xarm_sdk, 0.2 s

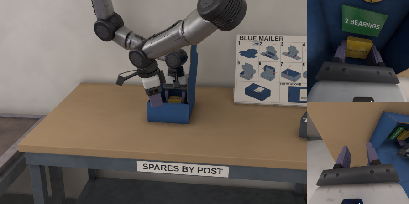R -133 -125 139, 26 -9 -96, 80 58 16, 44. L 163 -72 31, 0 1 -100, -25 97 1, 54. Base. Camera -1282 -699 622, 83 42 -36, 45 -89 -1
right.set_servo_cartesian([-133.5, -124.8, 139.4, 170.3, 13.2, 123.8])
right.set_gripper_position(397)
left.set_servo_cartesian([163.5, -72.2, 31.1, 179.5, -0.1, -165.8])
left.set_gripper_position(489)
base.move(0.0, 0.0, 0.0)

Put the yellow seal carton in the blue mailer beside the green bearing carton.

right.set_servo_cartesian([-133.3, -124.8, 139.4, 170.3, 13.2, 123.8])
left.set_servo_cartesian([164.0, -71.4, 18.1, 179.6, 0.0, -165.8])
left.set_gripper_position(642)
